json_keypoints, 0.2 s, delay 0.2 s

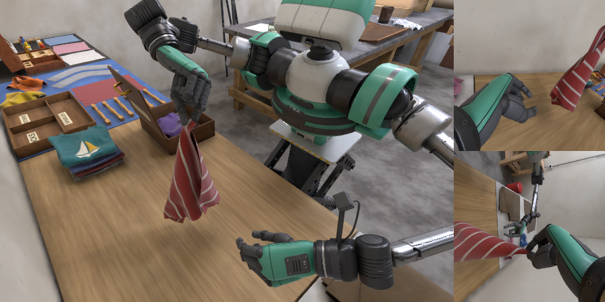R 533 19 377, 52 40 -76, -61 80 1, 0, tips 9 46 121, 18 51 123, 6 45 62, -10 42 56, -22 42 51. L 521 195 173, -8 -84 -54, -98 18 -13, 12, tips 15 -27 124, 15 -66 126, 6 -44 74, -10 -40 66, -21 -39 59. Base. Camera 749 384 641, -51 -59 -63, -75 66 0
{"right": {"points": [470.9, -29.0, 467.9, 539.1, 11.0, 377.0, 526.9, 26.9, 377.1], "thumb": [9.3, 46.2, 120.7], "index": [17.5, 50.5, 123.2], "middle": [6.3, 45.2, 62.5], "ring": [-10.2, 42.4, 56.0], "little": [-21.8, 41.9, 51.1]}, "left": {"points": [531.1, 295.1, 237.8, 505.3, 197.5, 170.9, 536.9, 191.7, 175.0], "thumb": [14.7, -27.5, 124.5], "index": [15.3, -65.8, 125.6], "middle": [6.3, -44.0, 74.2], "ring": [-9.7, -40.4, 65.8], "little": [-21.0, -39.4, 59.1]}, "base": [0.0, 0.0, 0.000]}

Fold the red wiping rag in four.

{"right": {"points": [471.0, -29.0, 468.0, 539.0, 11.0, 377.1, 526.9, 26.9, 377.2], "thumb": [21.7, 80.0, 98.2], "index": [25.2, 14.9, 97.9], "middle": [6.3, 44.4, 63.0], "ring": [-10.3, 42.2, 56.3], "little": [-21.1, 41.0, 51.7]}, "left": {"points": [544.3, 284.4, 237.9, 511.0, 187.7, 173.2, 541.0, 180.5, 175.9], "thumb": [14.8, -28.5, 124.5], "index": [15.3, -64.8, 125.6], "middle": [6.3, -43.8, 73.7], "ring": [-9.8, -40.1, 65.2], "little": [-21.5, -39.5, 58.7]}, "base": [-0.1, -0.1, 0.000]}
